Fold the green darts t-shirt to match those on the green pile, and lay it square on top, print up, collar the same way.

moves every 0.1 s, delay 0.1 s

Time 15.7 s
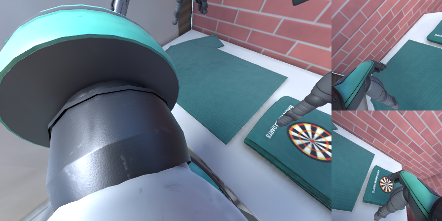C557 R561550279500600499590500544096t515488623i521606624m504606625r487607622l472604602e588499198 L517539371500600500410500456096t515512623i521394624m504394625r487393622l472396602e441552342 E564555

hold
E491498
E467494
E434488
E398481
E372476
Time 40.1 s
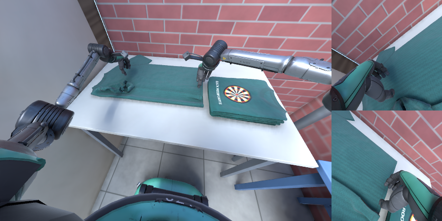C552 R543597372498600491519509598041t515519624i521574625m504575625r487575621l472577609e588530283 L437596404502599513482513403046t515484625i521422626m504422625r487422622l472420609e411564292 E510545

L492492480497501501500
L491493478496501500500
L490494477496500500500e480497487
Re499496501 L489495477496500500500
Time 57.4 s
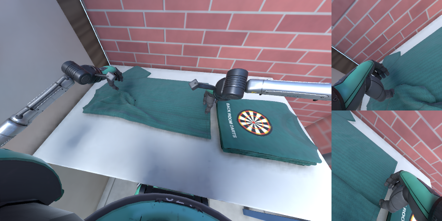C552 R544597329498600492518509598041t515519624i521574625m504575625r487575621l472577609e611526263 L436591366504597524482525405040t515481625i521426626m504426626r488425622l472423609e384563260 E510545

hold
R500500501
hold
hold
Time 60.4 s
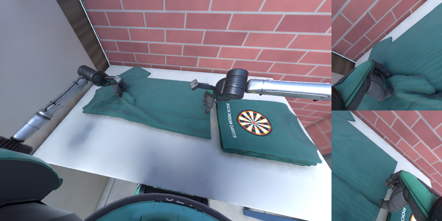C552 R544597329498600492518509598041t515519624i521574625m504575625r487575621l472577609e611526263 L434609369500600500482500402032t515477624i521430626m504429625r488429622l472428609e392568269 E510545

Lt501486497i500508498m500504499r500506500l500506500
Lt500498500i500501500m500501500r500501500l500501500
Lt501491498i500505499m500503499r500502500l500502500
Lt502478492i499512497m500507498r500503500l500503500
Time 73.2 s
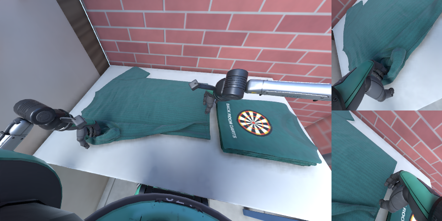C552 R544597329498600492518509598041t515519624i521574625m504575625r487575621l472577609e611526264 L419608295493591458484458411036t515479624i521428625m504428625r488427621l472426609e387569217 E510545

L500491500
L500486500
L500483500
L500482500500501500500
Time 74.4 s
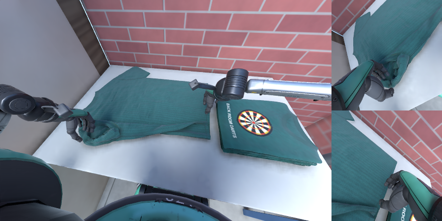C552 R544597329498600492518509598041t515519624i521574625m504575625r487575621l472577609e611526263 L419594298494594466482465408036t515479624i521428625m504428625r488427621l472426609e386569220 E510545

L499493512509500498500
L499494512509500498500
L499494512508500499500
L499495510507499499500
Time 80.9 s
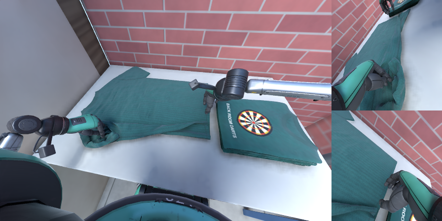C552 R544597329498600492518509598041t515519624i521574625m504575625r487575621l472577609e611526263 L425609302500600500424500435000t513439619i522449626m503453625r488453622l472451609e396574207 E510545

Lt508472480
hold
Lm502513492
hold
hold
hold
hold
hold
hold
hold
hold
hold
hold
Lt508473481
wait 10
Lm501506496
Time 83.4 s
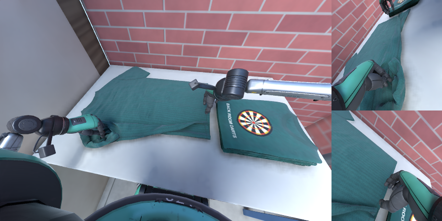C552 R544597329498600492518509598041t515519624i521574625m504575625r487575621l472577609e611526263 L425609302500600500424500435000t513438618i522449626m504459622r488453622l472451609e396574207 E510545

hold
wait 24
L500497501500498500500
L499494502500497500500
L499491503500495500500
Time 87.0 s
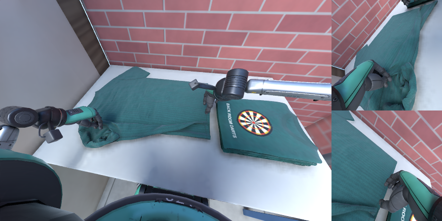C552 R544597329498600492518509598041t515519624i521574625m504575625r487575621l472577609e611526263 L424601309499600497447497415000t514440619i523448625m505458620r488450622l472448609e394576213 E510545

L500496514497485502500t499514505i500503499m498491504
L499497513498488501500t499517506i500500501m498491504
L499497511499490501500t498517505
Lt498513504i501501500m498492503
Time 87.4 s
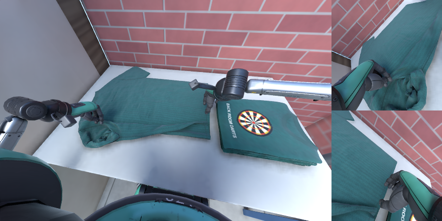C552 R544597329498600492518509598041t515519624i521574625m504575625r487575621l472577609e611526263 L424600314498600494463494407000t514442620i524449626m504457620r488449622l472447609e392576219 E510545

L500499502t498513504
L500499500500499500500t498512504i501502500
Lt497511503
L500500500500500500500
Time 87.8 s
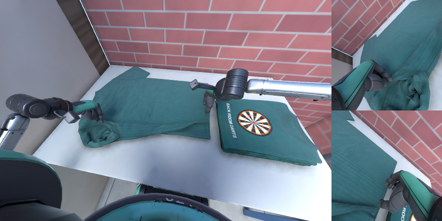C552 R544597329498600492518509598041t515519624i521574625m504575625r487575621l472577609e611526264 L424600315498600493466493406000t514443619i525449626m504456620r488449622l472447609e392576220 E510545

Lt497512504i499500500
R500500501 Li500500499
R500500502 L501500502t496511504 B498500500
R501500503 L501500503i500500499 B496500500
R501499504 L501499505t496511505i500500499 B494500500
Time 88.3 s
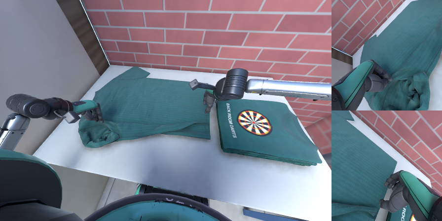C552 R544597329498600491518509598041t515519624i521574625m504575625r487575621l472577609e611526263 L424600315497600493465493407000t514445619i526450626m504456619r488449622l472447609e391576221 E510545

R501499506 L501499505i500499499 B493500500
R501499508 L501500507i501499498 B492500500
R502500509 L502500509t495512504 B491500500
R502500510 L502499511t495512504i500499498 B490500500
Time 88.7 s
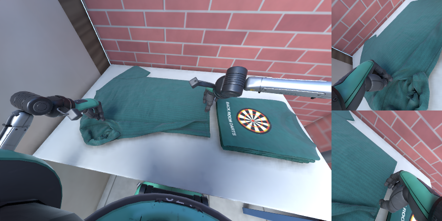C552 R544597332498600492518509598041t515519624i521574625m504575625r487575621l472577609e610526264 L424600318498600493465493406000t514445620i526451625m504456620r488449622l472447609e390576224 E510545

R503500511 L502499512t495510504i501499500 B488500500
R502499512 L502499512 B486500500
R502499513 L502500513t495510503 B485500500
R503499514 L502500513t495513504i500498500m498493504 B485500499
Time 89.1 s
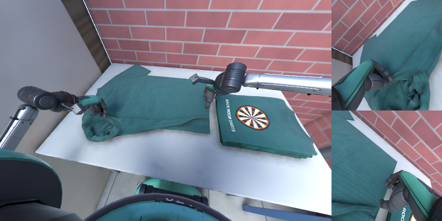C552 R545597337498600491518509598041t515519624i521574625m504575625r487575621l472577609e608526266 L425600323497600493465493407000t515445622i527450624m504455620r488449622l472447609e388575229 E510545

R503500515 L503499515 B484500499
R503500517 L503499516 B484500500
R503500517 L503500517m499494503 B483500500
R504499517 L503500517t495511502 B483501500
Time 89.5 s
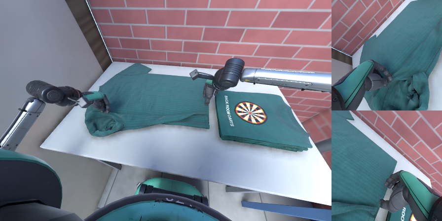C552 R546597343498600491518509598041t515519624i521574625m504575625r487575621l472577609e606527268 L426600329497600493465493407000t515446622i526449624m503455621r488449622l472447609e387574236 E510545

R503499517 L503499517 B481501500
R503499517 L503499517 B481500500
R503499517 L503500517t495508502i500501500 B481500500
R504500517 L503499517 B482500499
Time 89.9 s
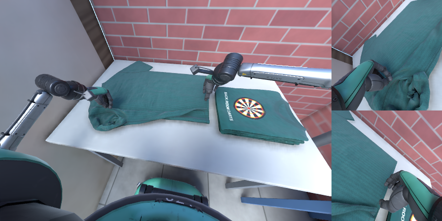C552 R548597350498600491518509598041t515519624i521574625m504575625r487575621l472577609e604527271 L428600336498600493465493407000t515447621i526449623m504455620r488449622l472447609e386572244 E510545

R504500518 L503499517 B482500500
R503500517 L502500517 B483500500
R503499516 L503500517 B483500500
R503500515 L503499516 B484500499
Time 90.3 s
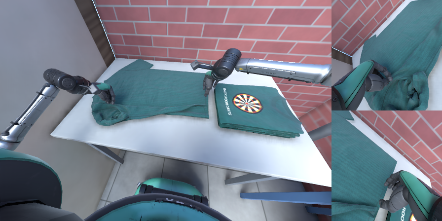C552 R549597357498600491518509598041t515519624i521574625m504575625r487575621l472577609e601528273 L429600343497600493465493407000t515447621i526450624m504455620r488449622l472447609e386571250 E510545

R503500515 L503499515t494508502i500499500 B484500500
R503499514 L503499514 B485500500
R502499514 L502500513 B486500500
R502499513 L502500512 B487500500
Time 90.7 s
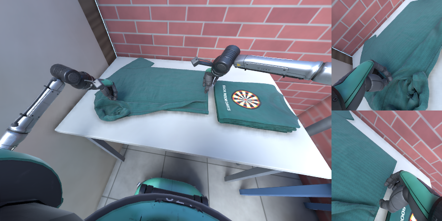C552 R550597363498600491518509598041t515519624i521574625m504575625r487575621l472577609e598529276 L430600349497600493465493407000t515447621i526449623m504455620r488449622l472447609e388571256 E510545

R502500511 L502500511 B488501500
R502500510 L502500510 B489500500
R502500508 L501500508 B491500499
R501500507 L501499507 B492500500
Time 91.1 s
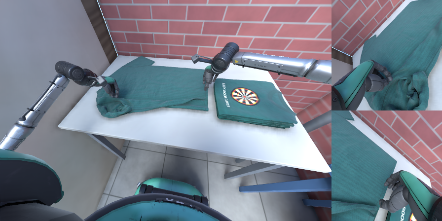C552 R551597368498600491518509598041t515519624i521574625m504575625r487575621l472577609e595529278 L431600353498600493465493407000t515447621i526449623m504455620r488449622l472447609e390571260 E510545

R502501506 L501499506i501500501 B494500500
R501500505 L501500505t494509503 B495500500
L501500503
R501500502 L501500502i500499500 B498500500
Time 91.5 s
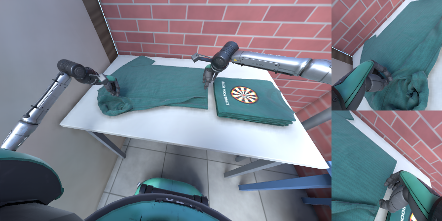C552 R551597370498600492518509598041t515519624i521574625m504575625r487575621l472577609e594530279 L431600356498600494465493407000t515447621i527450624m504455620r488449622l472447609e390571262 E510545

Lt494508502
hold
Lm499495503
hold
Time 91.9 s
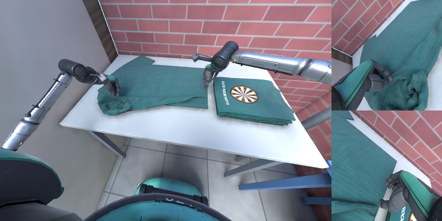C552 R551597370498600492518509598041t515519624i521574625m504575625r487575621l472577609e594530279 L431600356498600494465493407000t515447621i527449624m504455620r488449622l472447609e390571262 E510545

hold
L501500496501499500500t494509502i501501499m498495502l500499500
L502500491501497500500t494515504i501494501m499489504r499494500l500494501
L503500487501496500500t494526504i502485502m498481504r499488501l499488501
L503499485501495499500t494530504i500480501m498479503r499479502l499484500
L504500484502495499500t497523501i498484500m500482501r501487499l501487499
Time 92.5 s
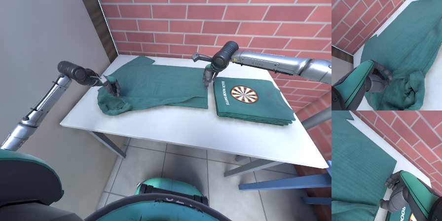C552 R551597370498600492518509598041t515519624i521574625m504575625r487575621l472577609e594530279 L432600352498600495469495405008t511463625i528440625m502441624r487440622l471439610e389572258 E510545

L504501484502495499500t501510500i497492500m501491501r501493499l501492499
L504503485502495500500t502503499i497498500l501496500
L503504485502495500500t502500500i497500501m501499501r500499500
L503505486501495500500t502500500i498501500l500499500
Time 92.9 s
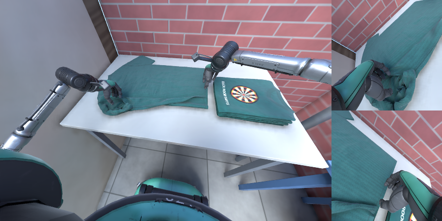C552 R551597370498600492518509598041t515519624i521574625m504575625r487575621l472577609e594530279 L434601346499600498476498403034t511478625i525428625m503429625r488430622l472427609e388573251 E510545

L502505488501496499500t502500500i498501500
L501507491501497499500t502499500
L501508493501498500500i499500500
L501509495i499500500
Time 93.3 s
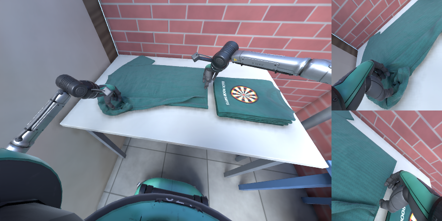C552 R551597370498600492518509598041t515519624i521574625m504575625r487575621l472577609e594530279 L434603342500600500481500402034t513478625i523429625m503429625r488429622l472427609e389575246 E510545

L501509496500499500500t501500500
L500509498m501501500
L500508499i499501500
L500507500
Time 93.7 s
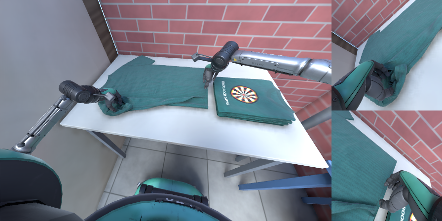C552 R551597370498600492518509598041t515519624i521574625m504575625r487575621l472577609e594530279 L434607341500600500482500402033t514477625i522429625m504429625r488429622l472427609e389576245 E510545

L500506500
L500505500
L499504500
L499503500
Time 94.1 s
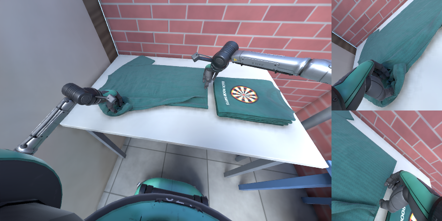C552 R551597370498600492518509598041t515519624i521574625m504575625r487575621l472577609e594530279 L435609341500600500482500402032t514477625i521430625m504430625r488429622l472427609e390576244 E510545

hold
Lt501499499
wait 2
Lr500502500l500501500
L500500499t501494499i500503500m500501500r500505500l500505500
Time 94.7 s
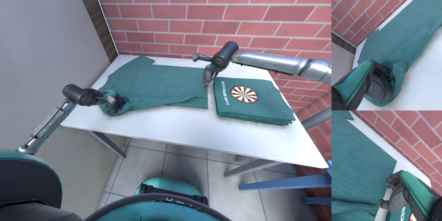C552 R551597370498600492518509598041t515519624i521574625m504575625r487575621l472577609e594530279 L434610341500600500482500402031t515476624i521430625m504430625r488430622l472427609e390577244 E510545

L500500498t502477493i500512497m500506498
Lt504462485i499520494m500511497l500504500
L500499498t504464482i499520492m500512496r500503500l500503500
Lt503476487i499516494m500510497r500504500l500505500
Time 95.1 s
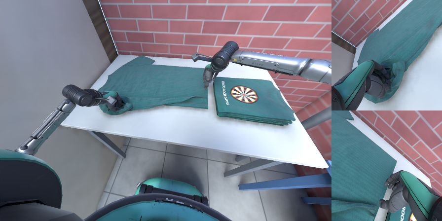C552 R551597370498600492518509598041t515519624i521574625m504575625r487575621l472577609e594530279 L434610340500600500482500402000t516453617i520439623m504438623r488435622l472433609e389577243 E510545

Li500518493m500509497r500505500l500505500
L500500499t504478488i500520493r500504500l500504500
L500500498t504477487i500521492m501510497r500504500l500504500
Lt504476486i500522491m501510497r500504500
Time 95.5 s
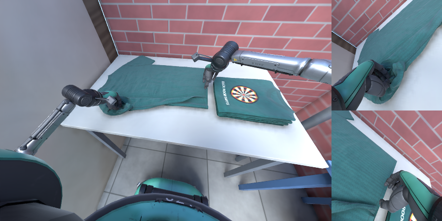C552 R551597370498600492518509598041t515519624i521574625m504575625r487575621l472577609e594530279 L434610340500600500482500402000t516452618i520439624m504439623r488440622l472438609e389576243 E510545

L500500498i500523491m501511497l501503500
L500500498t504475485i498524490m500512496r500503500l501503500
L500500498t504475485
Lt504474484i497524489m501512495r500502500l500503500
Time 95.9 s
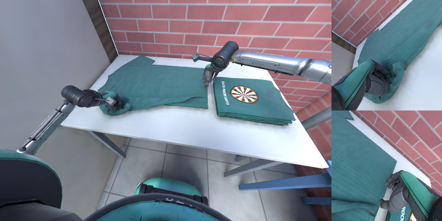C552 R551597370498600492518509598041t515519624i521574625m504575625r487575621l472577609e594530279 L434610339500600500482500402000t516448617i528445624m503442624r488444622l473442609e389576242 E510545

L499500499i492518492m501512495r500503500l500503500
Lt504477486m501513495
Li494520491m501514494r500502500l500502500
Li498522490m502515493r500502500
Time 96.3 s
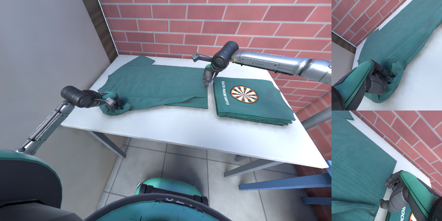C552 R551597370498600492518509598041t515519624i521574625m504575625r487575621l472577609e594530279 L434610339500600500482500402000t512446617i522444625m503440626r488447622l473445609e389576242 E510545

Lt508477485i497523489m502516492l500502500
Lm502517492r500502500
Li497523489
Ll500501500
hold
Lt507476484
Lm501517492
L500499499i497523488r500501500
L500497499
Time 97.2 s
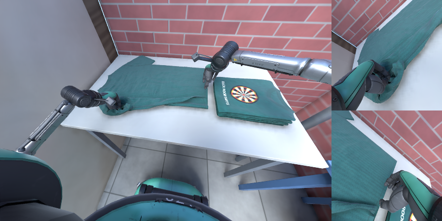C552 R551597370498600492518509598041t515519624i521574625m504575625r487575621l472577609e594530279 L434610339500600500482500402000t513446618i522445625m503440627r488449622l472448609e389576242 E510545

L500495498499500500500i497524488l500501500
L500494498498500500500
L499494497
L499493496498500501500t508475484m503517492
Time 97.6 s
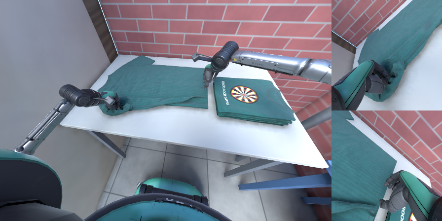C552 R551597370498600492518509598041t515519624i521574625m504575625r487575621l472577609e594530279 L434608338500600498482498402000t512446618i522445625m502440627r488450622l472449609e389576242 E510545

L499493495
L500492495498500500500m502518491
L499493494498500500500
L498492493498500500500
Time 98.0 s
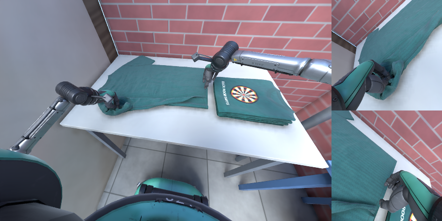C552 R551597370498600492518509598041t515519624i521574625m504575625r487575621l472577609e594530279 L434605336499600496482496402000t513446618i523445625m504440627r488450622l472449609e388575243 E510545

L498493491497500501500
L499494490497500501500
L499494488496500501500
L498495487496500500500
